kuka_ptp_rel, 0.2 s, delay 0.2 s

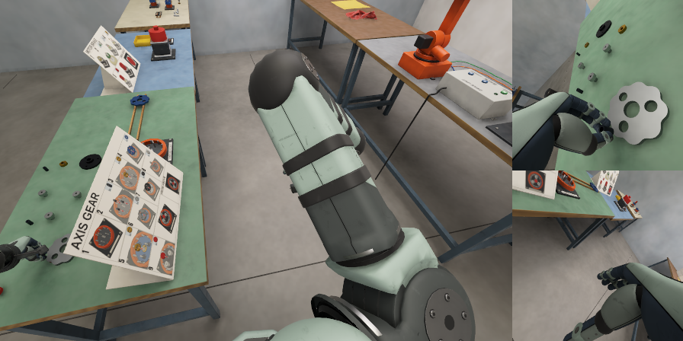R joints 122 -2 -53 127 -56 28 -19, 419 -379 173, 0 1 -100, 98 -17 0, 81, tips 13 -10 103, 18 89 104, 3 90 105, -11 90 102. L joints 88 24 26 42 9 -11 -32, 683 355 49, 0 -1 -100, -100 -9 0, 4, tips 12 -30 104, 20 -46 105, 5 -47 105, -8 -34 51. Torso joints 800. Base. Head -33 49. Camera 121 -42 730, 55 -36 -76, -55 -84 0

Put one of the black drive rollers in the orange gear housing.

R: PTP_REL {A1 -0.01, A2 -0.06, A3 0.02, A4 -0.04, A5 0.05, A6 -0.02, A7 0.11}
L: PTP_REL {A1 3.74, A2 0.74, A3 -0.63, A4 3.19, A5 1.31, A6 -0.14, A7 -0.11}
L: GRIP(0.0)
L: SET_ring({ring_x 0.0, ring_y -0.5, ring_z -1.5})
